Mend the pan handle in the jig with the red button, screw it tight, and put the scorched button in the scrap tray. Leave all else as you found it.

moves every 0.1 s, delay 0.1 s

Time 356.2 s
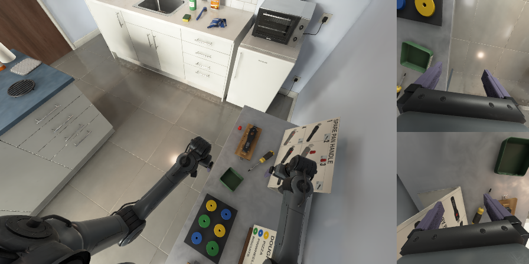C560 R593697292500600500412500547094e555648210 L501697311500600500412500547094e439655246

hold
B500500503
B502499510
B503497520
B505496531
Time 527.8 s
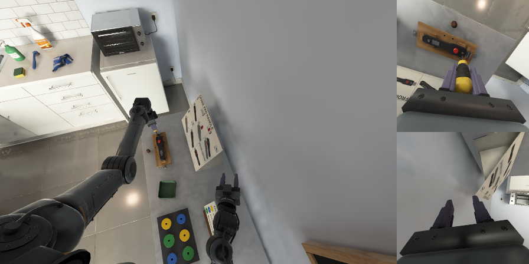C561 R536681293526545585405529513046e533653159 L430710377501600501457500590030e430637287

L500506498502528500500
L500506498502533500500
L500506498501536501500
L501506498501536501500
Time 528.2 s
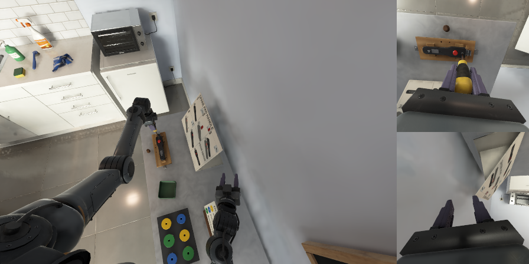C561 R536681293526545585405529513046e533653159 L429710377502600501496499600030e427636288

L501506498501531500500
L501506498501525500500
L501506498501516500500
hold
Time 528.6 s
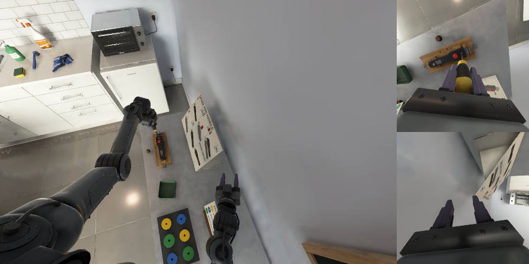C561 R536681293526545585405529513046e534653159 L430710377502600500533499594030e425635290

hold
L501504497501494501500
L502502496502486501500
L501498497501489501500
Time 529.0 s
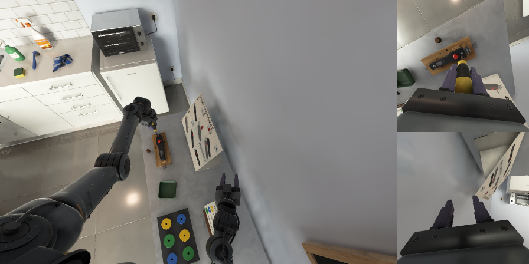C561 R536681293526545585405529513046e533654159 L430710376501600502528498596030e426637287

L501495498500494500500
L500494500500486500500
L501496498500473500500
L501496495500461500500
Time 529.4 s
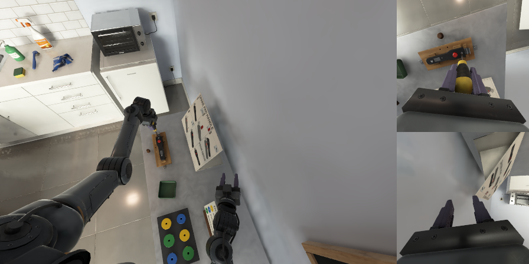C561 R536681293526545585405529513046e533653159 L430708376501600503507497600030e427638285

L502495492500452500500
L503495489500448500500
L504496486499447500500
L505497484499447501500
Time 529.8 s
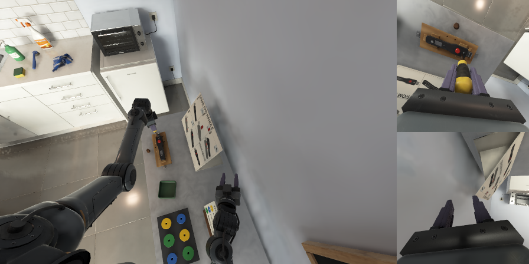C561 R536681293526546585405529513046e533653159 L431706371499600502430498572030e431642280

L506498483500447501500
L505499481500447500500e506506490
L505499479500447500500
L506498479500447500500
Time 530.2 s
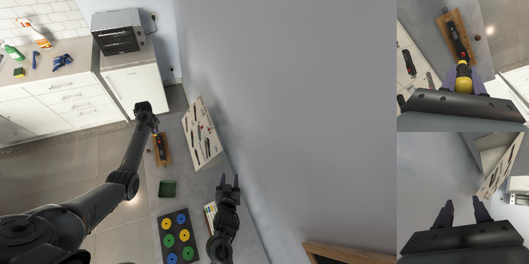C561 R536681293526546585405529513046e533654159 L433706364498600501400498509030e433645274

L506498478499447500500
L506499479499447500500
L506498480500447500500
L505499480500447500500
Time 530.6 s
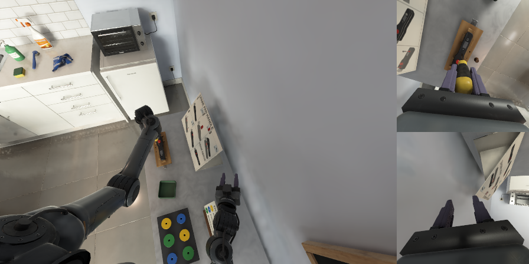C561 R536681293526545585405529513046e533653159 L436705353498600499431498427030e432647271

L504499481499447500500e491502495
L504501484499447500500e492504491
L504503485500447500500e495505488
L504503488500447500500e498505488
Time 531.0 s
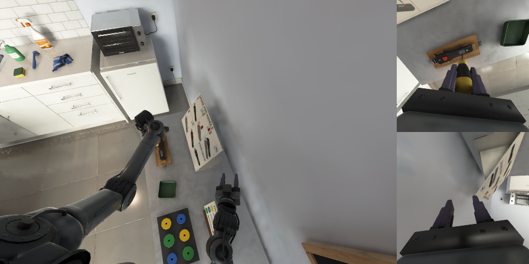C561 R536682293526545585405529513046e533654159 L438705347499600498495497400030e429649267

L503503491500448500500e500504491
L501503495500456500500e503503493
L500503497500466500500e503502496
L500501499500481500500
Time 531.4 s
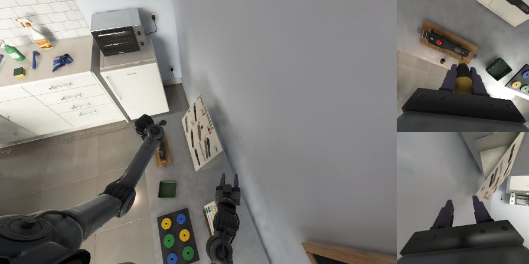C561 R536681293526545585405529513046e533653159 L439706343501600498561497421030e429650264

hold
L500500501500499500500
hold
hold
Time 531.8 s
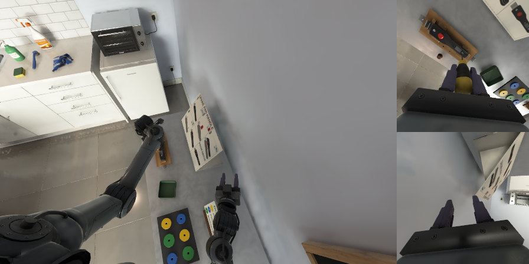C561 R536681293526545585405529513046e533653159 L439707343502600498570497429030e430650264

hold
L501502499
L501505499
L501508499
L501508500500503500500
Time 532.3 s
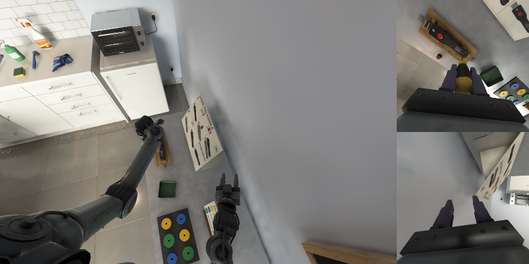C561 R536681293526545585405529513046e533653159 L439709343502600498570497429030e432650264

L500505500500515500500
L500503500500529500500
L499503499500543500500
L500503499501554500500
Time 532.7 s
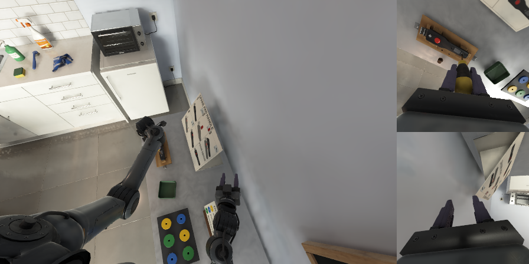C561 R536681293526545585405529513046e533653159 L439710343501600497536497407030e432651262

L500503499501558500500
L500503499500558500500
L500503499500558500500
L499503499501559500500
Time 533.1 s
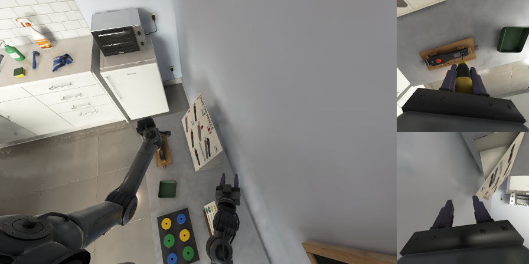C561 R536681293526545585405529513046e534653159 L439710343499600497452497412030e431652257

L499503499501559500500
L500503499500558501500
L500503499500558501500
L499503499501559500500
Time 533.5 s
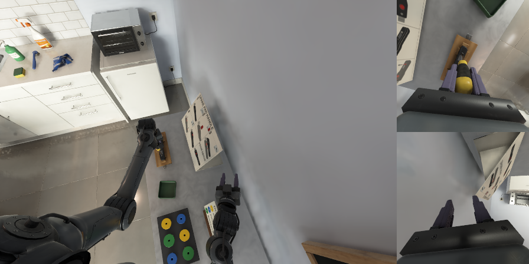C561 R536681293526545585405529513046e533653159 L439710343498600499402498481030e430653254

L499503499501559500500
L499503499501558501500
L499503500501558501500
L499503500501559501500
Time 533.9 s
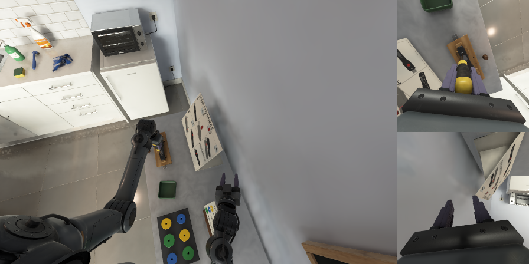C561 R536681293526545585405529513046e533653159 L439710343499600501416498554030e432653252

L499503500501559501500
L499503500502558501500
L499503500502559500500
L499503500501559500500
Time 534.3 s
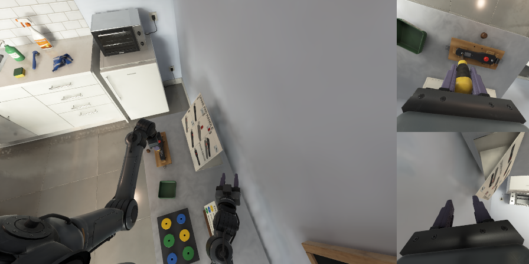C561 R536681293526545585405529513046e533653159 L439710343500600502488498599030e433653254

L500503500501558500500
L500503500502557500500
L500503500502549500500
L500503500501538500500
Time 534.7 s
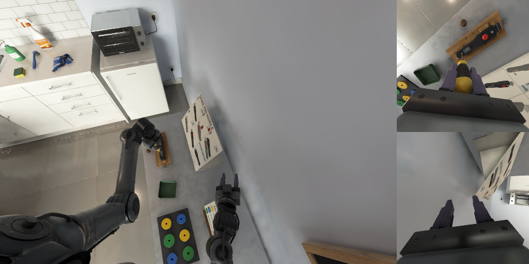C561 R536681293526545585405529513046e534653159 L439710343502600501573498569030e433651259

L500503500501521500500
L500503499501507500500
hold
hold
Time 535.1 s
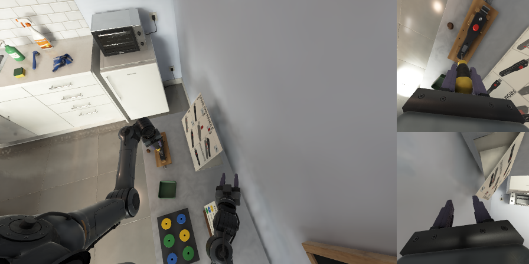C561 R536681293526545585405529513046e534653159 L439710343502600501584498554030e433651261

L500498500
L500494499501498500500
L500494500501486500500
L500498500500471500500
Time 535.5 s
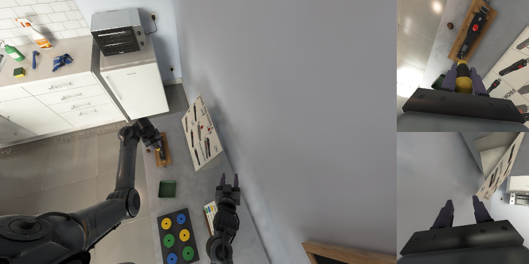C561 R536681293526545585405529513046e533653159 L439708343502600502582497557030e434651260

L500500500500457500500
L500500500500447500500
L500500500500443500500
L500500500500443500500
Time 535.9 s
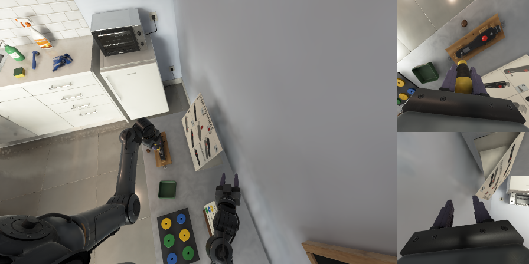C561 R536681293526545585405529513046e533653159 L439708343501600503516497599030e433653255

L500500500500443500500
L499499500500443500500
L499500500500442500500
L500500501500442500500
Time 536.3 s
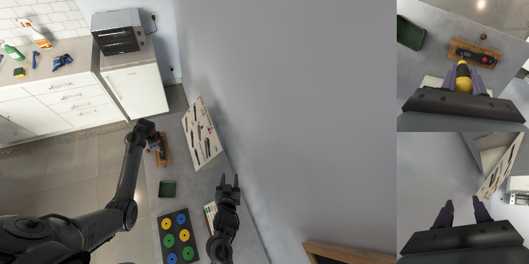C561 R536681293526545585405529513046e533653159 L439708343499600502443497582030e432653252

L500500500500443500500
L500499500500443500500
L500499500499442500500
L500500500499442500500
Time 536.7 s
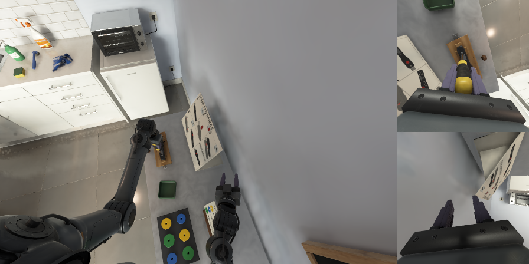C561 R536681293526545585405529513046e533653159 L439708343498600501400498509030e430653253

L500500500500443500500
L500500500500443501500
L500500501500443500500
L500499501500442500500
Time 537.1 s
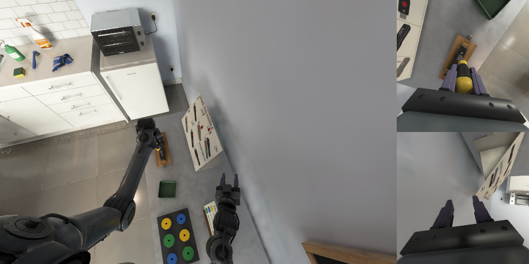C561 R536681293526545585405529513046e533653159 L439708343498600498438498422030e430653256

L500500499500442500500
L500500500500443500500
L500500500500443500500
L500499501500444501500
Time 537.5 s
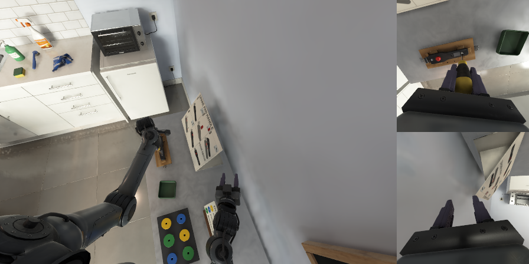C561 R536681293526545585405529513046e533653159 L439708343501600498510498400030e431652259

L500500500499452501500
L500500500500464500500
L500504500500480500500
L500508500500496500500
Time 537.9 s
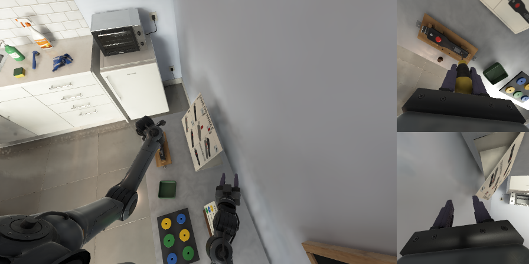C561 R536681293526545585405529513046e533653159 L439708343502600498568498426030e432650262

L500506500500514500500
L500502499500530500500
L499503499500544500500
L500503499500554500500
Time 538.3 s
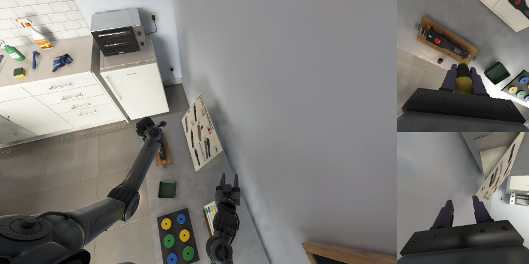C561 R536682293526545585405529513046e533653159 L439710343501600498545497411030e432651260

L499503499500558500500
L499503499500559500500
L500503499500559501500
L500503499501559501500
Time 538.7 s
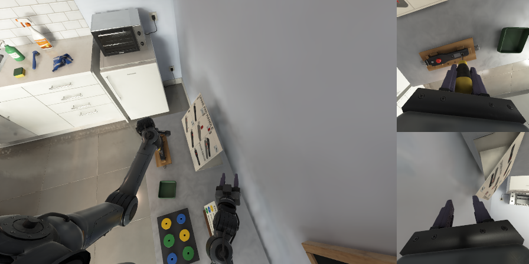C561 R536681293526545585405529513046e533653159 L439710343500600497462497408030e431652257

L499503498501559500500
L499503499500560501500
L499503499500560501500
L499503499500559501500
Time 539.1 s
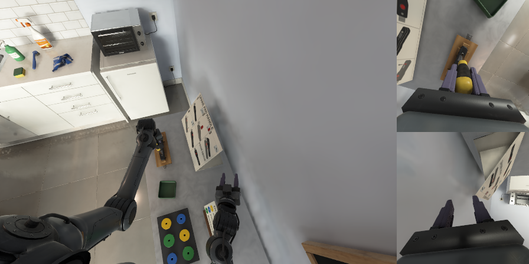C561 R536681293526545585405529513046e533653159 L439710343498600499402498481030e431653254

L499503499501559501500
L499503499501559501500
L498503499501559501500
L499503499501559501500
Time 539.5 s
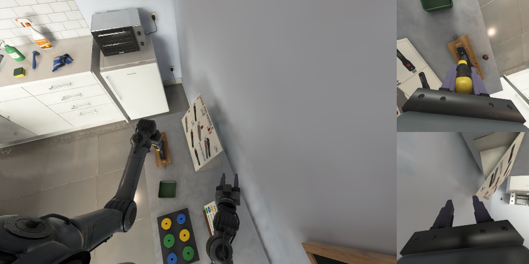C561 R536681293526545585405529513046e533653159 L439710343499600501422499563030e431653253

L499503500501559501500
L499503500501559501500
L499503500501559500500
L499503500501559500500
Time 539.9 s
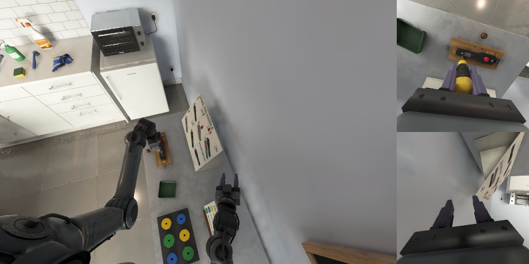C561 R536681293526545585405529513046e533653159 L439710343501600501499499600030e433653255

L500503499502559500500
L500503499502558500500
L500503500501550500500
L500503500501539500500
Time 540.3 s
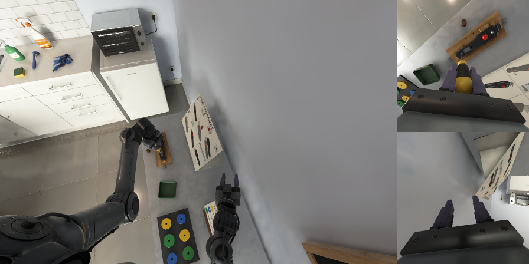C561 R536681293526545585405529513046e533653159 L439710343502600501572498569030e433651261

L499503499501522500500
hold
L500503499501502500500
hold
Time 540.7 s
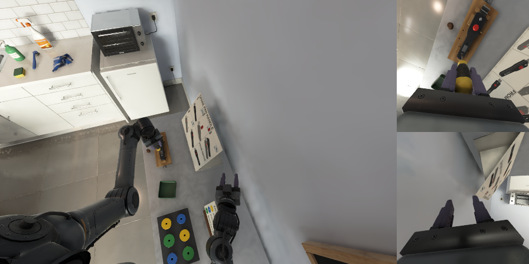C561 R536681293526545585405529513046e534653159 L439710343502600500584498554030e432651262

L500502499
L500498499
L499495499501498500500
L499495500500486500500
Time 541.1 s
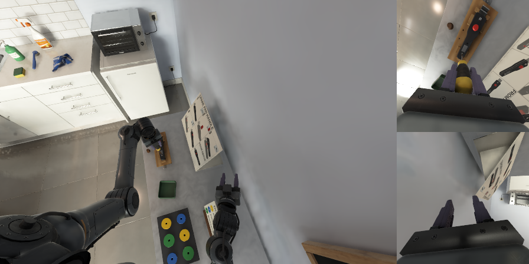C561 R536681293526545585405529513046e533653159 L439709343502600501583498555030e433651262

L500498500500471500500
L500500499500457500500
L499500500500447500500
L500499500500444501500
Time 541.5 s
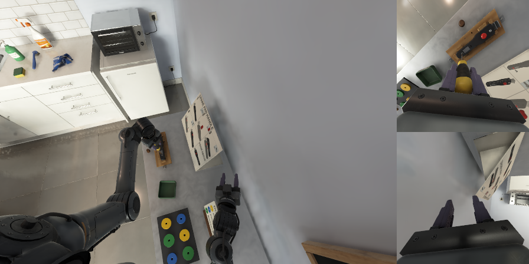C561 R536681293526546585405529513046e533653159 L439708343501600502536498593030e434652257

L500499500500443501500
L500500500500443500500
L500500500500443500500
L500500500500443500500
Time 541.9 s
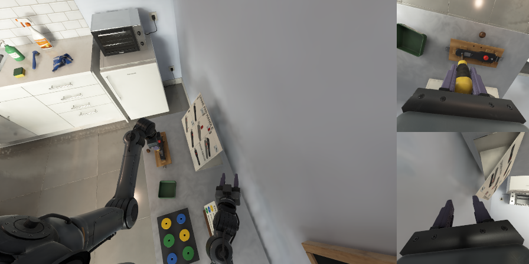C561 R536681293526545585405529513046e533653159 L439708343499600501443498582030e432653253

L500500500500442500500
L500500501500443501500
L500500501500443501500
L500500500500443500500
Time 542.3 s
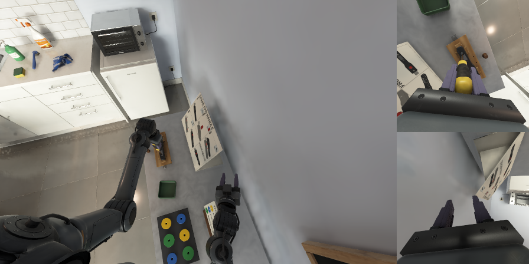C561 R536681293526545585405529513046e533653159 L439708343497600500402497520030e431653253

L500500499500442500500
L500499500500442500500
L500499501500443500500
L500500501500443500500
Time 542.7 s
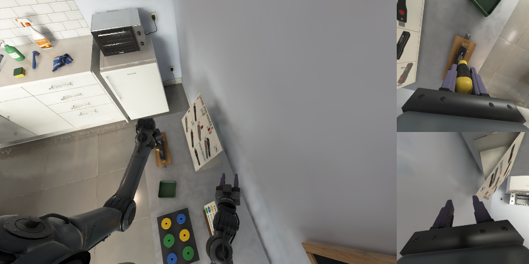C561 R536681293526545585405529513046e533653159 L439708343499600498429498429030e430653254

L500500500500442501500
L500500500500442501500
L500500500500443500500
L500499500500443500500
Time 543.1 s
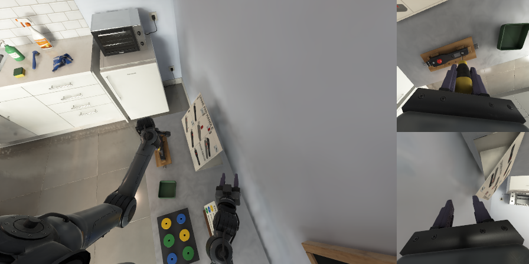C561 R536681293526545585405529513046e533653159 L439708343501600498510498400030e431652258

L500499500500444500500
L499500500500452500500
L500501500500464500500
L500504501500480501500
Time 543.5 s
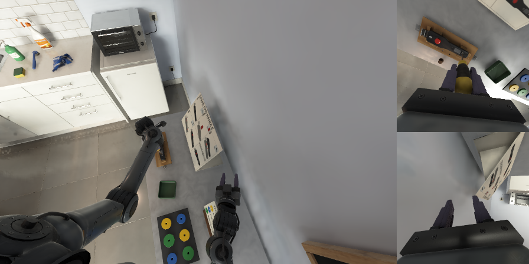C561 R536681293526545585405529513046e533653159 L439708343502600499565498424030e432651261

L500507500499496501500
L500505499500514500500
L499504499500530499500
L500504499500544500500
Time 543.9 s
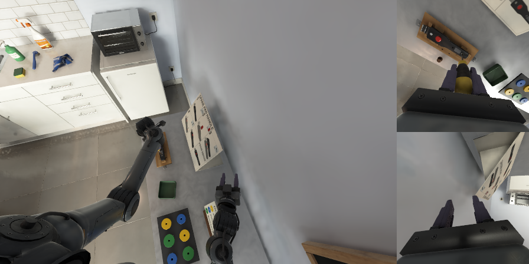C561 R536682293526545585405529513046e533653159 L439710343502600498552497415030e433651261

L500503499500554500500
L500503498501558500500
L500503498501559500500
L500503499500560501500
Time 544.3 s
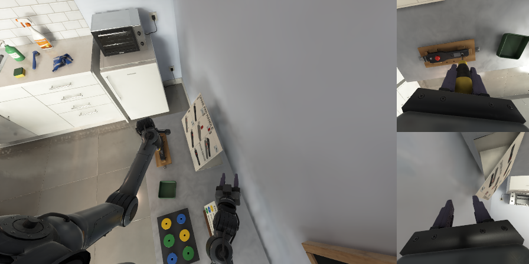C561 R536681293526545585405529513046e533653159 L439710343500600498462498408030e431652256

L500503499500559501500
L499503499500559500500
L499503499500559500500
L500503499501559501500
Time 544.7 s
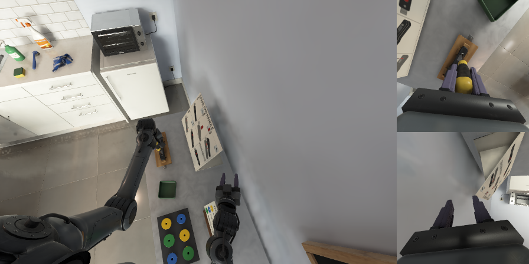C561 R536681293526545585405529513046e533653159 L439710343499600499404498470030e431653254

L500503499501559501500
L499503499501559501500
L499503499501559501500
L499503499501559501500
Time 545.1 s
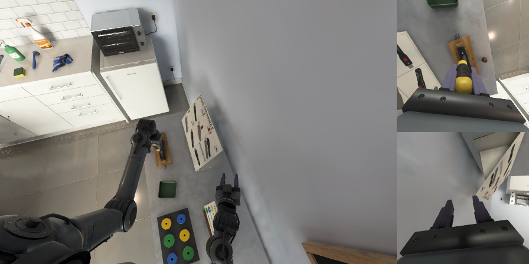C561 R536681293526545585405529513046e533653159 L439710343499600500411499545030e431653253

L499503500501559501500
L499503500501559501500
L499503500501559501500
L499503500501559500500
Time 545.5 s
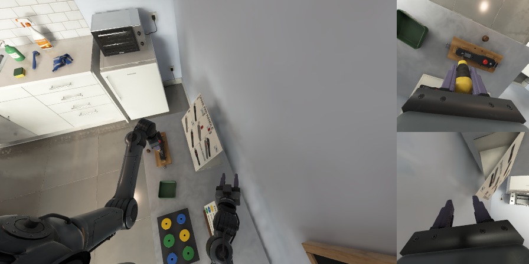C561 R536681293526545585405529513046e533653159 L439710343500600501488499599030e432653255

L499503500501559500500
L500503499502559500500
L500503499502558500500
L500503500501550500500
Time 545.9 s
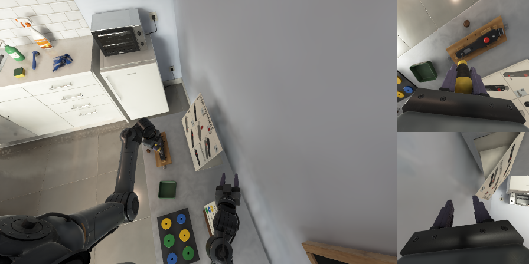C561 R536681293526545585405529513046e533653159 L439710343501600501567498574030e432651260

L500503500501538500500
L500503499501522500500
hold
hold
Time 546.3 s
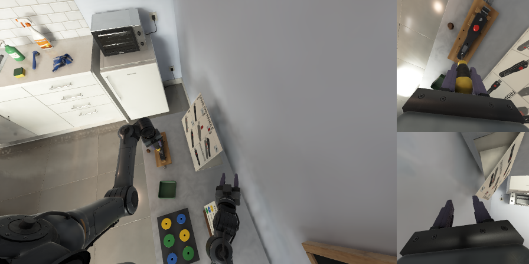C561 R536681293526545585405529513046e534653159 L439710343502600501584498555030e432650263

L500499499501501500500
L500495499501499500500e505502493
L499495500501486500500e506503490
L500498500500471500500e503504489
